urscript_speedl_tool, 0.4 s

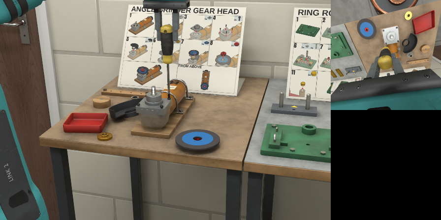R -2 272 1175, 0 100 0, -96 0 27, 31. Camera 532, -1 38 93, 100 3 0

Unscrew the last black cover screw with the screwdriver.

speedl(in_tool([-0.002, 0.002, 0.000, 0.00, 0.02, -2.09]), a=5)
rq_move(205)
